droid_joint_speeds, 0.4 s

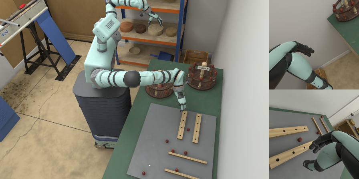R joints 127 59 -126 86 122 -99 151, 584 -330 1009, 0 0 -100, 22 -97 0, 28, tips 13 19 105, 20 60 106, 5 60 105. L joints 62 127 -30 123 131 -74 52, 401 370 1147, 0 0 -100, -100 0 0, 81, tips 13 10 103, 18 -89 104, 3 -90 105. Torso joints 206. Base. Camera 452 -1070 2014, -12 65 -75, 99 10 -8

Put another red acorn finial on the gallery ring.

[-0.49, -0.21, 0.00, -0.92, 0.09, 0.07, -0.20, 0.64, 0.000, 0.000, 0.000, 0.000, 0.000, 0.000, 0.000, 0.000, 0.000, 0.00, 0.01, -0.01, 0.00, 0.00, 0.00, -0.01, 0.00, 0.000, 0.000, 0.000, 0.000, 0.000, 0.000, 0.000, 0.000, 0.000, 0.000, 0.000, 0.000, 0.000]
